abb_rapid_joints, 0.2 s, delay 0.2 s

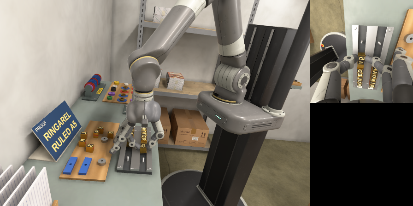R joints -7 24 6 118 -13 51 19, 493 109 51, -9 3 -100, 93 -35 -10, 16, tips 0 -20 175, 30 103 174, 0 20 177, -30 99 175. Torso joints 683. Base. Camera 726 636 463, -40 -83 -39, -91 38 13
MoveAbsJ [-6.8,23.7,6.3,117.6,-12.5,50.8,19.3], vmax, fine, tool0;
g_MoveTo 16.3;
Set_thumb [0.0,-20.0,175.4];
Set_index [30.3,102.7,173.6];
Set_middle [0.0,19.6,177.4];
Set_ring [-30.3,99.0,175.1];
Set_torso [683.4];
Set_base [0.0,0.0,0.0];

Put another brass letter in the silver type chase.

MoveAbsJ [-6.7,24.0,6.2,117.8,-12.4,50.1,19.4], vmax, fine, tool0;
g_MoveTo 1.3;
Set_thumb [0.0,-8.3,171.3];
Set_index [30.3,108.4,169.7];
Set_middle [0.0,1.7,170.7];
Set_ring [-30.3,98.8,175.2];
Set_base [0.2,0.0,0.0];
